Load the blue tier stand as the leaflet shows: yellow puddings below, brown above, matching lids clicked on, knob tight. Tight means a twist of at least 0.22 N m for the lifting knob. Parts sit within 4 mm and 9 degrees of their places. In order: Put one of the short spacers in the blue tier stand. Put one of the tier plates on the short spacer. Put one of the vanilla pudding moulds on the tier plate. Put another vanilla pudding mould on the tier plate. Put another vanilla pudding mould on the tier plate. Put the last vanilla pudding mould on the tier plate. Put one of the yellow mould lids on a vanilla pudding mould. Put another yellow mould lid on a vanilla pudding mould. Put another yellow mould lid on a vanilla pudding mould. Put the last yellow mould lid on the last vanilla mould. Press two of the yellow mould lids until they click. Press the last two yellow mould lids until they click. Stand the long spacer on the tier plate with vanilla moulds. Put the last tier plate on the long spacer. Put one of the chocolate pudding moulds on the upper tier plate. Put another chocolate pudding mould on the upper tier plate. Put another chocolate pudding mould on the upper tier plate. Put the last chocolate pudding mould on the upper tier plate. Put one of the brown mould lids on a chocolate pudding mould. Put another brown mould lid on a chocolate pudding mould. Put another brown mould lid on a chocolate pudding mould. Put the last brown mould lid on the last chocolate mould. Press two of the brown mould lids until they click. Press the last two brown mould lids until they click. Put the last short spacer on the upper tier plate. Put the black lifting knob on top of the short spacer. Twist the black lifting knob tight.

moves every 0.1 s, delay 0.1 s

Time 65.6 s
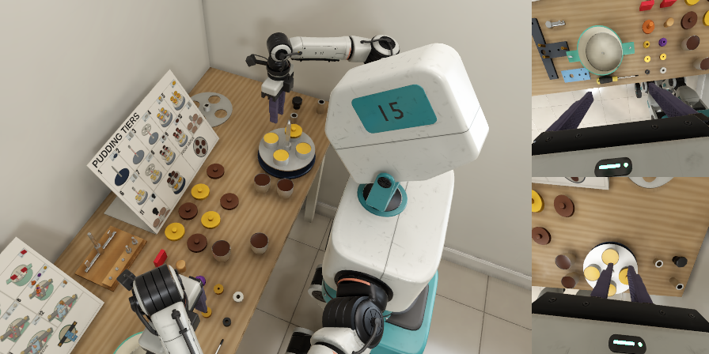C554 R500748490501600500547500588036e571690499 L457720308500600500538500592128e492686251

R450514495501506501500
R450514493501506501500
R451514490500506501500
R456515482500507501500
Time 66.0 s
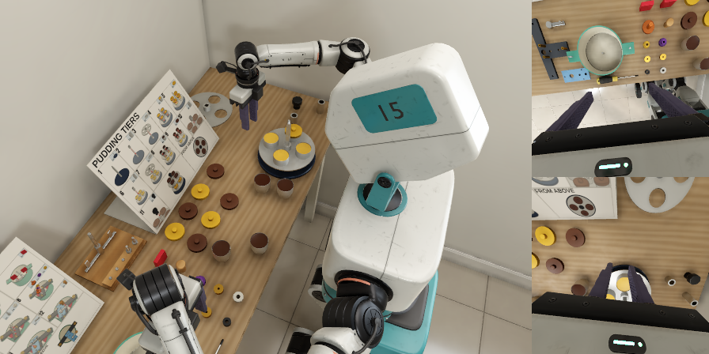C554 R478754488501600500555500584036e550690492 L457720308500600500538500592128e492686251

R460516473501507501500
R467515465501506501500
R473514459501506501500
R476514456500506501500
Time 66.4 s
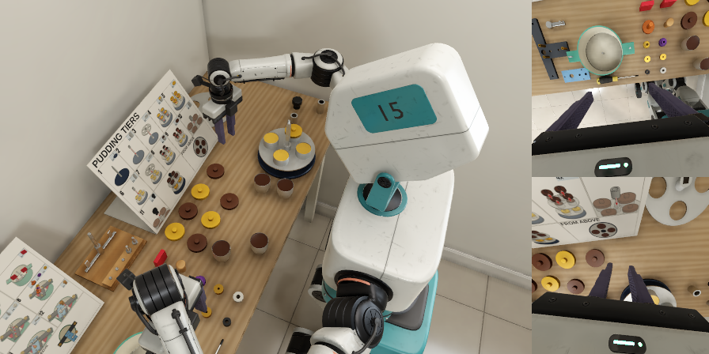C554 R462760474501600500563499578036e535693482 L457720308500600500538500592128e492686251

R477513456500506501500
R477513456500506501500
R477513456500506501500
R479515459500506501500e476506471
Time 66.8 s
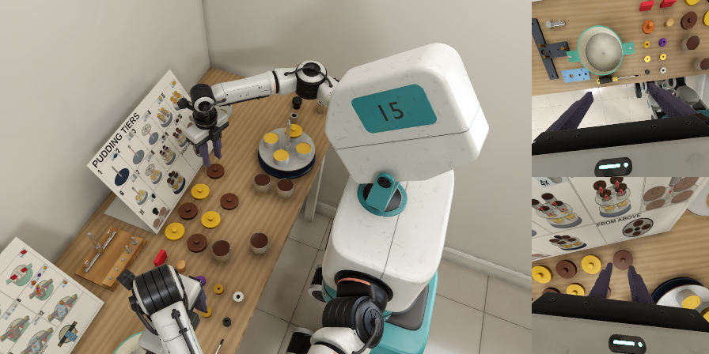C554 R452766455500600500570500571036e523696470 L457720308500600500538500592128e492686251

R482516464500505501500e479504472
R488515475500503500500e488508480
R493513487e493508488
R497508496
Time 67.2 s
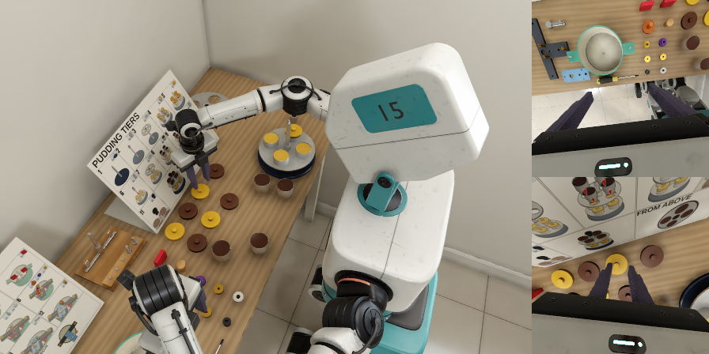C554 R445773441501600500574499567036e517699461 L457720308500600500538500592128e492686251

R499502499
hold
hold
R500506500
